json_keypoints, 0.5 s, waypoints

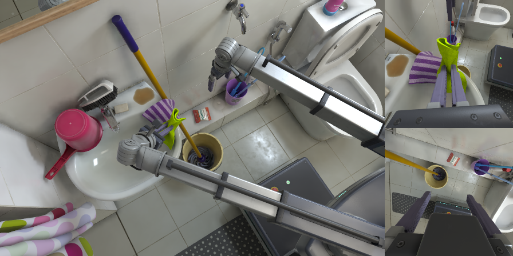R 731 189 895, 0 0 -100, 17 -98 0, 80. L 647 463 960, 26 -64 -73, -93 -38 0, 8. Camera 356 555 1930, 24 -16 -96, -50 -86 2
{"right": {"points": [730.9, 188.7, 1014.7, 722.3, 238.2, 894.8, 739.6, 139.7, 894.6]}, "left": {"points": [616.2, 540.0, 1046.7, 634.5, 458.2, 959.7, 660.1, 468.7, 959.6]}}

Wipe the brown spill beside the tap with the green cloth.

{"right": {"points": [731.4, 189.5, 1015.3, 723.2, 238.3, 895.1, 739.2, 139.6, 895.6]}, "left": {"points": [623.2, 536.8, 1068.5, 694.5, 468.0, 999.6, 709.4, 487.9, 999.7]}}
